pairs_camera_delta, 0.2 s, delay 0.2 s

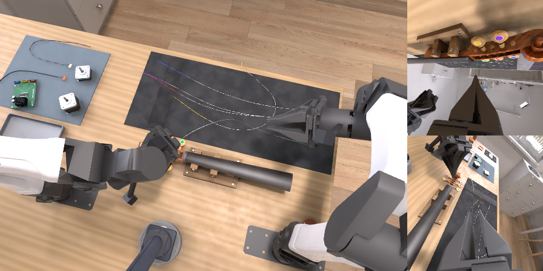R 144 -25 593, -86 -12 49, -8 -93 -36, 16. L -73 42 687, 58 -30 76, -66 -71 22, 0. Camera 758, 0 -33 -94

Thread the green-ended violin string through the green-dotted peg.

R: rotation rx=+0.1 ry=+0.1 rz=+0.0 | L: position x=+0 y=+3 z=+8 rotation rx=+0.3 ry=-1.4 rz=+0.4
